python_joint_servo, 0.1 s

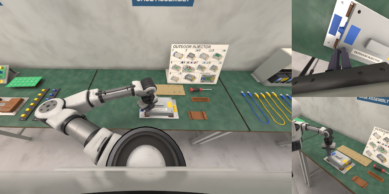R joints -70 86 96 143 -83 -90 -108, 534 -10 72, 0 0 -100, 57 -82 0, 8. Torso joints 649. Base. Head 0 55. Camera 242 0 630, 57 0 -82, 0 -100 0
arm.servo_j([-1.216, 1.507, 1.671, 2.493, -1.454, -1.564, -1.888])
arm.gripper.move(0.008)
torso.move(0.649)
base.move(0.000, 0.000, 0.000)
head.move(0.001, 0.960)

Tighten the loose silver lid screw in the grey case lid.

arm.servo_j([-1.212, 1.525, 1.677, 2.490, -1.463, -1.548, -1.376])
arm.gripper.move(0.005)
head.move(-0.001, 0.959)
